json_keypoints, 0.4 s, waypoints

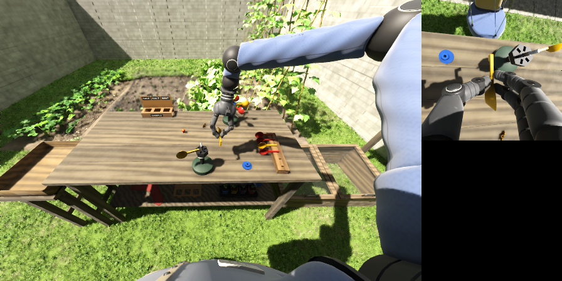R 696 -83 1014, -25 16 -96, 6 99 15, 1, tips 0 -12 176, 15 12 178, -15 11 178. Base. Camera 139 -9 1509, 72 -3 -70, -5 -100 0
{"arm": {"points": [725.7, -102.5, 1128.4, 695.6, -93.6, 1012.1, 696.9, -73.0, 1015.3], "thumb": [0.0, -12.0, 176.5], "index": [15.2, 11.7, 177.5], "middle": [-15.2, 11.1, 178.3]}, "base": [0.0, 0.0, 0.000]}

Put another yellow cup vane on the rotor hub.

{"arm": {"points": [720.0, -38.0, 1128.4, 695.6, -18.5, 1012.1, 703.4, -0.3, 1015.2], "thumb": [0.0, 0.7, 170.5], "index": [15.2, 4.2, 174.4], "middle": [-15.2, -0.9, 173.3]}}
